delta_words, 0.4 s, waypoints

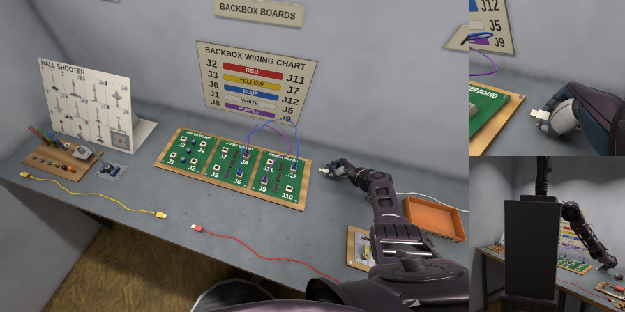R 353 691 433, -58 79 21, 34 0 94, 7, tips 13 26 104, 13 53 105, 6 37 62, -8 34 55, -18 33 50. Base. Camera 1525, 0 81 59, 100 0 0

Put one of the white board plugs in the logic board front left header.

R up 4 near 1 ccw 1 close 7t502521492i503479492m500500496r500500497l501500497 B500500500
